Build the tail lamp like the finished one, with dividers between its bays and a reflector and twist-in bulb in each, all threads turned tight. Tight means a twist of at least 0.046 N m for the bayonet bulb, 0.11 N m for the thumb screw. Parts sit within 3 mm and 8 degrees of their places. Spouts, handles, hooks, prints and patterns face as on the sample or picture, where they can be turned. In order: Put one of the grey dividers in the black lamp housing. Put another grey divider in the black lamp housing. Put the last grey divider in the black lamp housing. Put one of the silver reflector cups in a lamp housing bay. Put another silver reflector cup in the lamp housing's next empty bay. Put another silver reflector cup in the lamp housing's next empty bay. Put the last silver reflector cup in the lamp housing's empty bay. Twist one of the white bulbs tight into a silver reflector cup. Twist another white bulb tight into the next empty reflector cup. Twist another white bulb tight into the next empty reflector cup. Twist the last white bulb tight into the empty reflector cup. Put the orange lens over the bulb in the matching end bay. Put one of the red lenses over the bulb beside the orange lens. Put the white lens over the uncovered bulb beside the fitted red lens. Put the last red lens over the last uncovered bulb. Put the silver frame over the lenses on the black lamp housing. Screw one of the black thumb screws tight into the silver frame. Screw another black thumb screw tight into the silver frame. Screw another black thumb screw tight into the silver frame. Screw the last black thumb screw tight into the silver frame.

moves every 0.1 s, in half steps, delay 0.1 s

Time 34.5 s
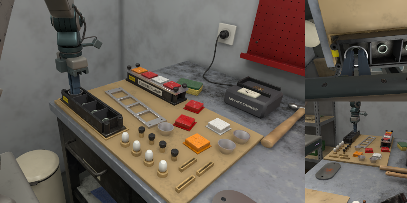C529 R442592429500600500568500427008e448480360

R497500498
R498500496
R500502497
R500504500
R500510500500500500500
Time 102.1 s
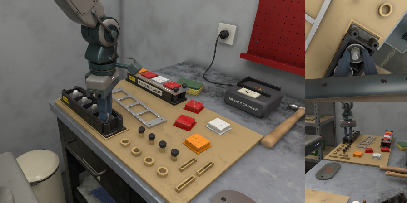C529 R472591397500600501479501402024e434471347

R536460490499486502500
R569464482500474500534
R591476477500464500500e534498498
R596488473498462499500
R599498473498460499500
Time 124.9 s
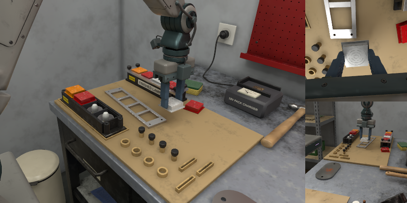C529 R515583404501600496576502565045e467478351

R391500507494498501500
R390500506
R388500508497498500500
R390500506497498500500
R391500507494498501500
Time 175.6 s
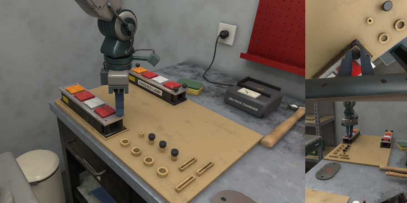C529 R482587394500600500499500400016e438470346

R500500500503616500500
R500500500501616498500e463514522
R501500498501616498500
R501500498501616498500
R501500498501616498500e454524528
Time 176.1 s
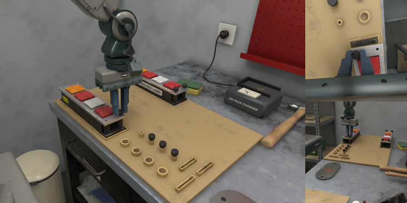C529 R482587394500600500414500449016e429473351

R501500498501618498500
R501498498501592498500
R501498498501548498500
hold
R501498498500502497500
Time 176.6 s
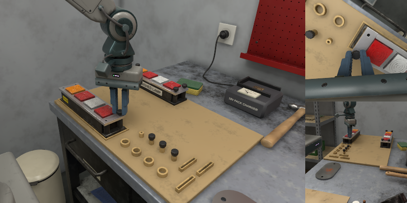C529 R482587395499600500402499519016e421479357

hold
hold
R501498498500500500515
hold
hold
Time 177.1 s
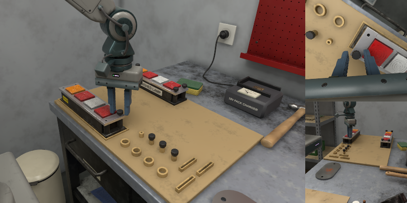C529 R482587394499600500402499520031e420479357

hold
R499502502498474499500
R500500500500430500500
R500500500500398500500
R501498498500386500500
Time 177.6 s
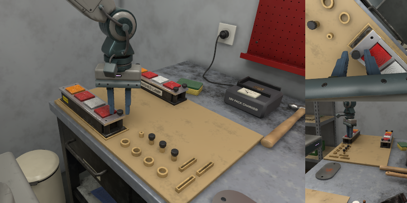C529 R482587394500600500402500479031e425476353

R500498500499384502500
R499498502499384502500
R500500500500384500500e532486482
R500500500500384500500
R500500500498384499500
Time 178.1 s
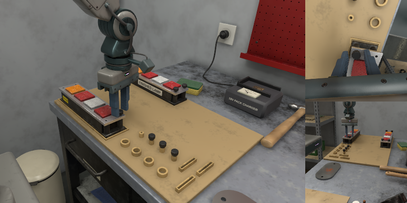C529 R482587394500600500458500409031e433472348

R500498500497382500500
R500498497499382502500
R500498500499384502500
R500500500500384500500
R499500502500384500500e517498491
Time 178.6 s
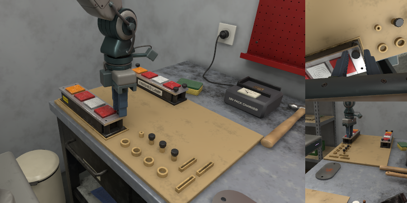C529 R482586394500600500556500417031e441469344

R500500500499384502500
R500500500497384500500
R501500498500384500500
R500500500500384500500
R500500500500384500500
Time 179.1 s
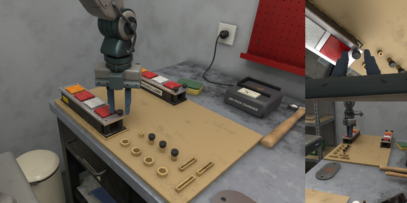C529 R482587394500600500600500505031e446468341

R500500500498384499500
R501500498500384500500e512500494
R500500500500384500500
R499502502499384502500
R500500500498382499500
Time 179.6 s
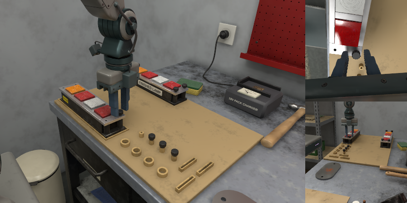C529 R482587394500600500547500588031e450468339

R501500498500382500500
R498500499500384500500
R500500500500384500500
R500500500500384500500
R500500500500408500500
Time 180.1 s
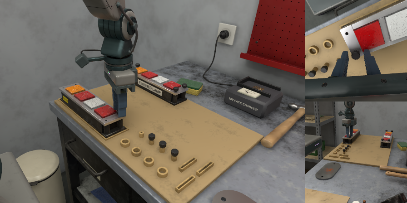C529 R482587394500600500449500586031e455468336

R500500500500452500500
hold
hold
R500500500500500500480
hold
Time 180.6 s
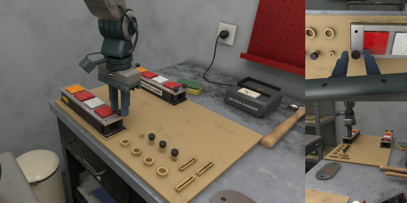C529 R482587394500600500425500566031e457468335

hold
hold
R500500500500526500500e491500506
R500500500500570500500
R500500500500602500490
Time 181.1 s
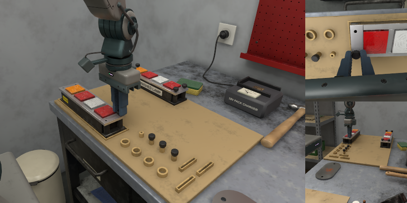C529 R482587394500600500433500574017e456468336

R500500500500614500500
R500500500500616500500
R500500500500618500500
R500500500501616498500
R500500500501616498500
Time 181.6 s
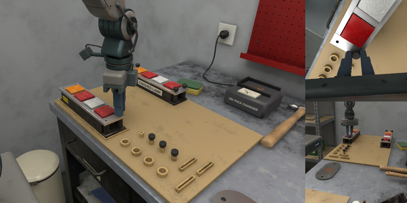C529 R482587394500600500527500596016e452468338

R500500500503616500500e477502510
R500500500503618500500
R500500500501618498500
R500500500500616500500
R500500500501616498500
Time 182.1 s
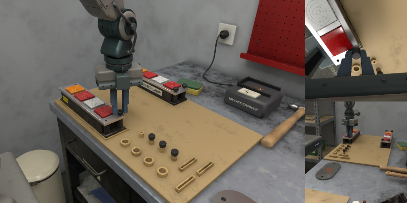C529 R482587394500600500596500527016e447468340

R500500500503618500500
R500500500503618500500
R501500498500618500500
R501500498500618500500e475506516
R501500498500618500500
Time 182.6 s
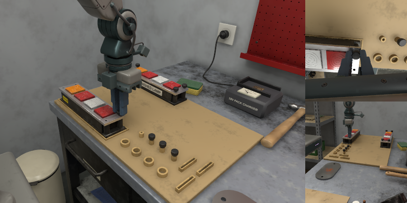C529 R482587394500600500573500432016e443469342

R501500498501620498500
R501500498501620498500
R501500498501620498500
R501500498500618500500e467512520
R500500500502618501500
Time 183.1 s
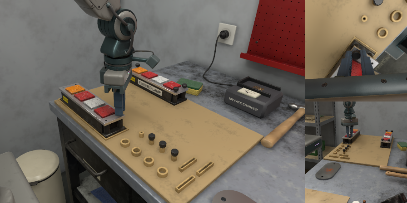C529 R482587394500600500470500405016e435471347

R500500500500618500500
R500500500501620498500
R500500500501618498500e457520527
R500500500501618498500
R500500500501618498500
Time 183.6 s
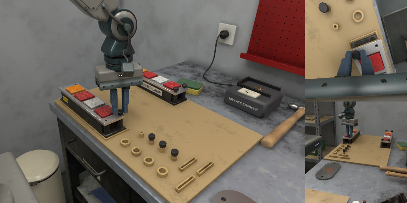C529 R482587394500600500406500467016e427474352

R502500501501594498500
R502502501501550498500
hold
hold
R501502498500500500515
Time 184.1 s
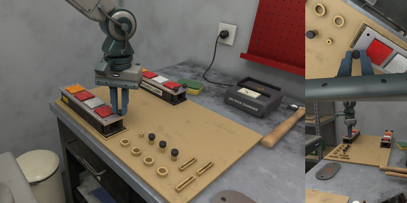C529 R482587395500600500402500520016e420479356

hold
hold
hold
R500500500500490500500
R500500500500454500500
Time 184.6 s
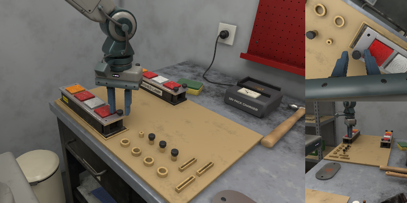C529 R482587394500600500402500519031e421479357

R500498500500412500500
R500498500500388500500
R500498500499384502500
R500500500497384500500e534484478
R500498500500384500500
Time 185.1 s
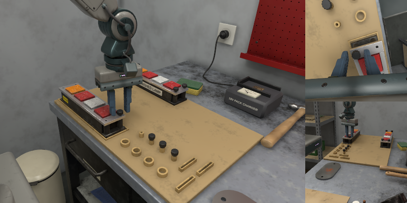C529 R482587394500600500419500442031e429474351

R500500500500384500500
R500498500499384502500
R500500500497384500500
R500500500499384502500
R500500500499384502500e523494487
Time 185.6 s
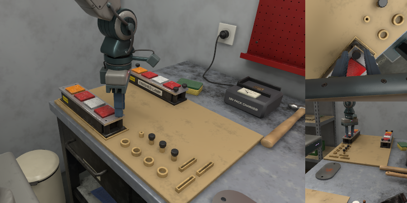C529 R482587394500600500508500400031e437470346

R500500500500384500500
R500500500500382500500
R500498500500382500500
R501500498497384500500
R498500499497384500500
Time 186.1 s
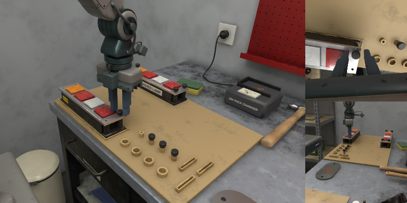C529 R482587394500600500590500456031e444469342

R500500500500384500500e515496494
R500500500500384500500
R500500500500384500500
R500500500499384502500
R500500500499384502500
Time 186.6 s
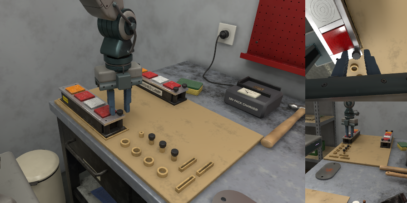C529 R482587394500600500584500554031e448468340

R500502500500384500500
R500502500500384500500
R501500498500384500500e510500493
R500500500500382500500
R497500500500382500500
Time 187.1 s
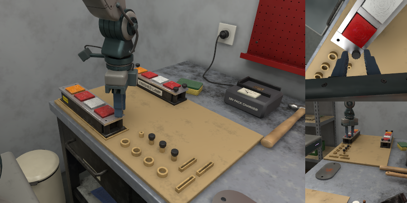C529 R482587394500600500498500600031e453468338

R500500500500384500500
R501500498500392500500
R500500500500430500500
R500500500500470500500
R500500500
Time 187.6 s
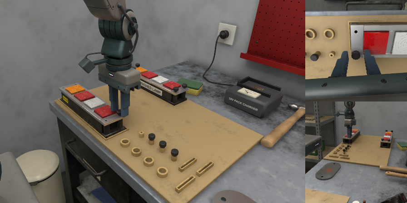C529 R482587394500600500425500566031e456468336

R500500500500500500480
hold
hold
hold
R500500500500508500500
R500500500500546500490
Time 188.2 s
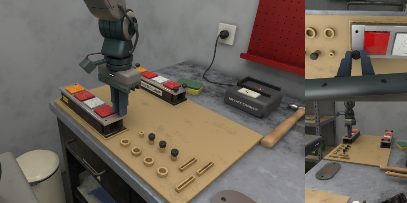C529 R482587394500600500424500565017e456468336

R500500500500590500500
R500500500500614500500
R500500500500616500500e479500511
R500500500501618498500
R500500500501620498500
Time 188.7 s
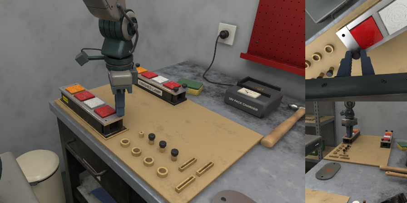C529 R482587394500600500495500600017e452468338

R500500500500620500500
R500500500500618500500
R501500498500620500500
R501500498501618498500
R501500498502618501500
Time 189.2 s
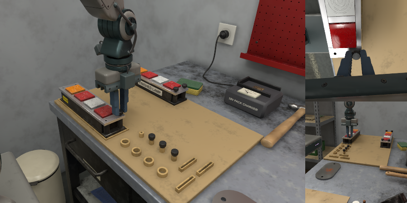C529 R482587394500600500577500564017e449468339

R500500500503618500500e479504511
R500500500500620500500
R500500500500618500500
R500500500500618500500
R501500498501618498500
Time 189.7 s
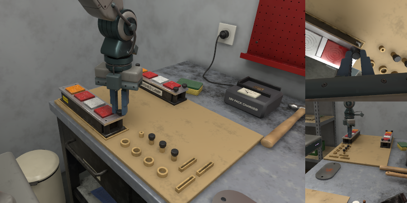C529 R482587394500600500594500467016e445469342

R500500500501620498500
R500500500501620498500e471506515
R500500500500618500500
R500500500500618500500
R502500501501618498500
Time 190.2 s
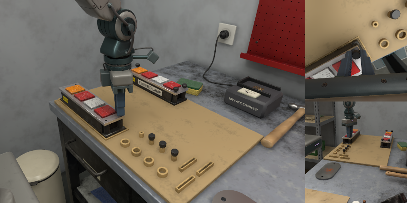C529 R482587394500600500521500402017e438470345

R500500500501618498500e465512519
R500502500503618500500
R500502500503620500500
R501502498500620500500
R500500500500618500500e454524530
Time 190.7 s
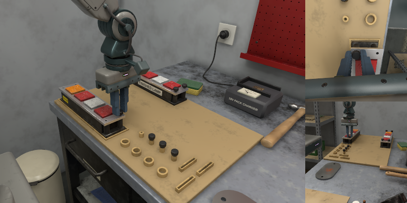C529 R482587394500600500426500432017e431473350

R500500500501616498500
R500500500501610498500
R501502498501574498500
hold
R501502498500506500500
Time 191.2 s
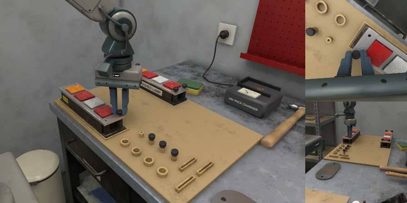C529 R482587395500600500401500517016e420479356

hold
R500502500500498500512
hold
hold
hold
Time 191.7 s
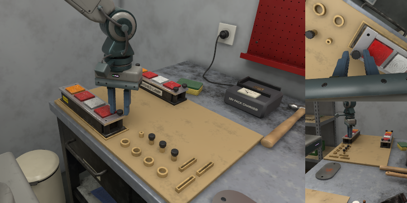C529 R482587395500600501402500519028e420479357

R501496498
R502484497498492499500
R505472496500478500500
R512468491500448500500
R521468486500420500500
R525476484499404502500
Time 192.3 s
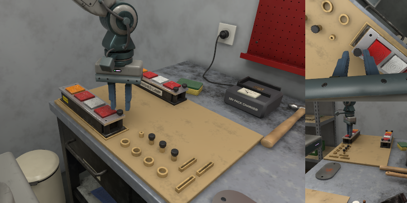C529 R484582393500600500400500494028e425474350

R525484484499400502500
R527492485497398500500
R525494484498396499500e538486476
R526498482500396500500e536488480
R525500481499398502500e535490481
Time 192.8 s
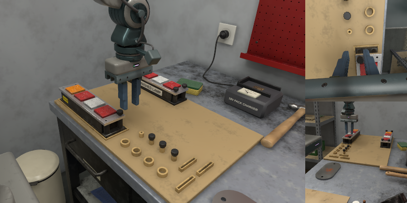C529 R490579390500600500435500424028e434470344

R526500482499398502500e533492483
R525500484500396500500e531494483
R525500484500396500500
R525502484500398500500
R526506482497398500500
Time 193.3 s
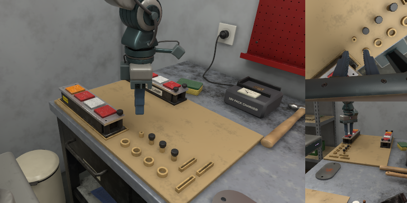C529 R497579385500600501529500404028e444467338

R526512482497396500500
R525522484500396500500
R525532484500400500500
R519544485500420500500
R513550490500444500500
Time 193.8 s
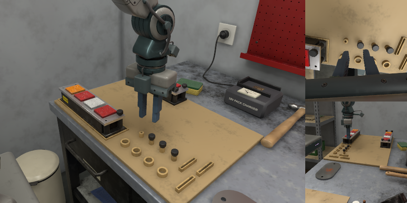C529 R503584380500600500593500462028e452469339

R506540495500470500500e513514525
R501522498e503510520
Re498504509
hold
hold
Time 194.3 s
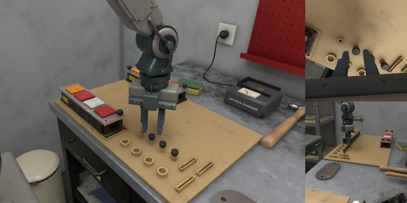C529 R504591380500600500598500480028e454470343

R500508500
R498516499
R498522499
R498520499
R500512500
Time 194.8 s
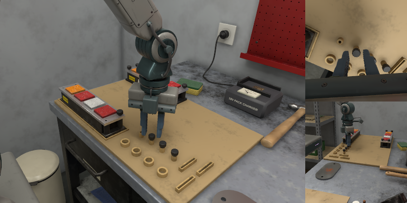C529 R504594380500600501598500480028e455471344

R500504500500500500483
R500500500
hold
hold
R500498500
R500484500500500500490
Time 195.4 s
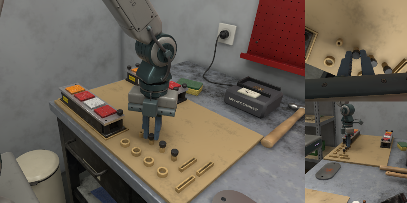C529 R504595380500600501598500480016e455472345

R499462502500498500500
R492432507500490500500
R479412514500476500500
R456420532498446499500
R435444549497418500500
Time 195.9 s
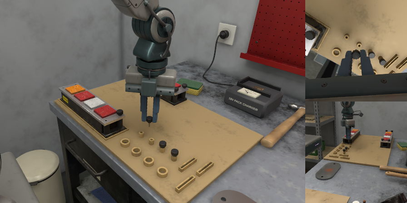C529 R501581381500600501600500492016e451468337

R422472559497402500500
R420490562499400502500
R418500561502398501500
R418502561502398501500
R418502561500398500500
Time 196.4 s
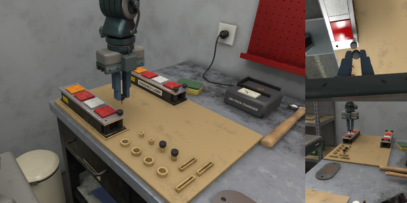C529 R481576396500600500571500571016e447466333

R419500559499398502500e485508526
R418500561499398502500
R417500560500400500500
R419500559500400500500
R419500559500398500500
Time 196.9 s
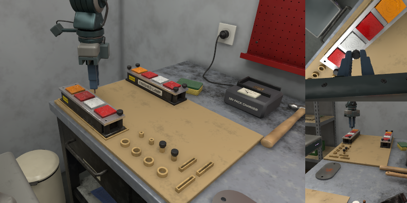C529 R460576412501600500489500599016e444468340

R418502561500398500500
R418502561502398501500
R419504559500400503500
R425510556499404502500e489526547
R439520547500422500500
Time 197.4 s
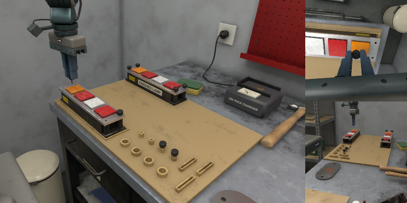C529 R440576427500600500415500553016e443473350

R456528532500444500500
R478526516502470501500
R494518505
hold
hold
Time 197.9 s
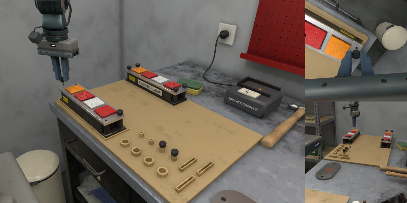C529 R432582433500600500402500521016e441478358

hold
R500504500
R497510500
R497514498
R497514498
R500516497
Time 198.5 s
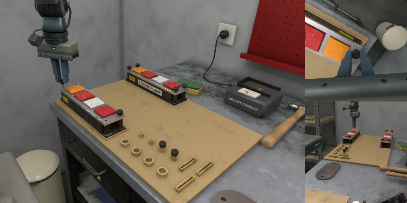C529 R431584432500600500402500521016e441478359

R500520500500508500500
R500514500500546500500
R500506500500588500500
R500504500500610500500
R500504500500616500500e464500500
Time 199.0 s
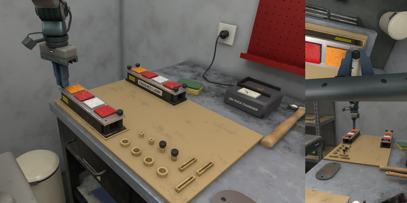C529 R432586432500600500418500557016e439479360

R500504500500618500500
R500504500500618500500
R500504500501618498500
R500504500501618498500
R500504500501618498500e463504499
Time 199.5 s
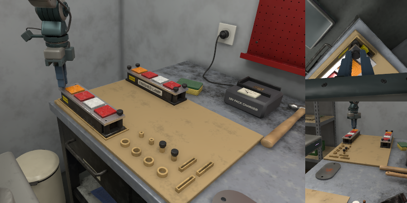C529 R432586432500600500506500600016e431479360

R500502500502618501500
R500502500503618500500
R500502500501620498500
R502502501501620498500e462510501
R502502501501618498500
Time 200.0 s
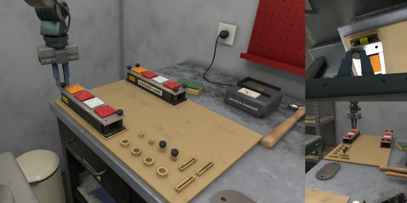C529 R431586432500600500589500546016e423480359

R502502501501618498500
R502502501503618500500e462512501
R502502501503618500500
R504500501501618498500
R504500501501618498500
